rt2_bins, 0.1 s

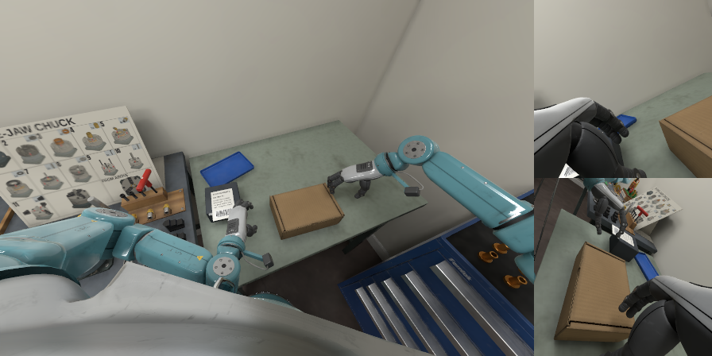R 496 -152 127, 0 -2 -100, 4 100 -2, 63, tips 15 8 125, 21 85 125, 4 87 125. L 351 126 94, 53 -16 -84, -78 -48 -40, 50, tips 15 -15 125, 21 -79 126, 4 -79 126. Base. Head 14 52. Camera 122 18 616, 60 15 -79, 24 -97 0

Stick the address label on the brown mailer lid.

0 130 127 129 128 128 128 86 128 128 128 128 128 128 128 128 128 123 136 127 137 118 128 142 128 128 128 128 126 127 128 127 127 128 128 128 128 128
